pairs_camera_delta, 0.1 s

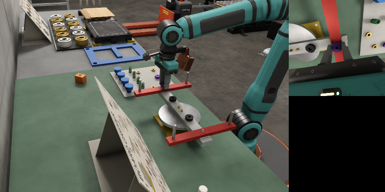R 84 -50 1058, -4 84 54, -43 -51 75, 28. Base. Camera 632, 4 -84 -54

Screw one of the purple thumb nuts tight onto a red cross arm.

position x=-1 y=+1 z=-1 rotation rx=+0.0 ry=+0.0 rz=-0.1 grip=+15 | base forward=+0 left=+0 turn_left=+0.0
